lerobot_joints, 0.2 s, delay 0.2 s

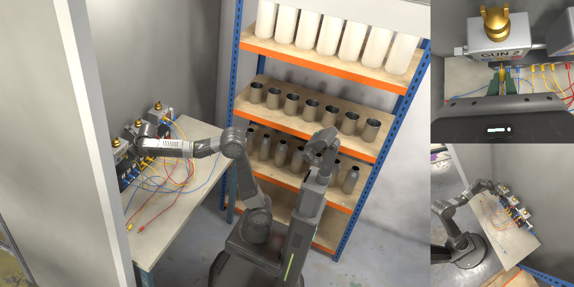R joints -26 27 62 -14 63 29, 663 170 1023, 50 0 -87, 0 -100 0, 12. Torso joints 265. Base. Camera -249 1150 2256, 33 -68 -66, -88 -47 4
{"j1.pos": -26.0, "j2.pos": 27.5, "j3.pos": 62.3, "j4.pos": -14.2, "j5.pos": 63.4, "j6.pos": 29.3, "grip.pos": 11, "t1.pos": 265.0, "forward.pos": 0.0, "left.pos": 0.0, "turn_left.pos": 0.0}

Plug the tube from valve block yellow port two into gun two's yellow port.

{"j1.pos": -25.4, "j2.pos": 29.4, "j3.pos": 59.5, "j4.pos": -14.0, "j5.pos": 64.4, "j6.pos": 28.9, "grip.pos": 0, "t1.pos": 265.0, "forward.pos": 0.0, "left.pos": 0.0, "turn_left.pos": 0.0}
